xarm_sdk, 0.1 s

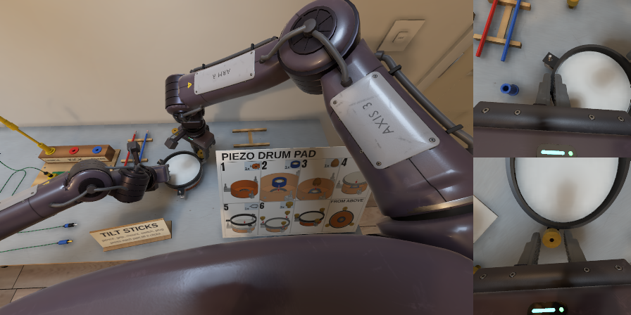R 507 64 873, 0 1 -100, 67 74 0, 36. L 463 211 866, 62 1 -78, 1 -100 0, 5. Base. Camera 124 -7 1426, 53 -8 -85, -14 -99 0
right.set_servo_cartesian([507.2, 63.9, 872.8, 179.8, -0.4, 137.6])
right.set_gripper_position(280)
left.set_servo_cartesian([462.6, 210.7, 865.7, -180.0, -38.4, 0.5])
left.set_gripper_position(35)
base.move(0.0, 0.0, 0.0)

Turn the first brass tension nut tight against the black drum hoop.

right.set_servo_cartesian([507.2, 63.9, 872.7, 179.9, -0.4, 137.6])
right.set_gripper_position(156)
left.set_servo_cartesian([462.7, 210.5, 866.0, -180.1, -38.5, 0.7])
left.set_gripper_position(0)
base.move(0.0, -0.1, 0.0)
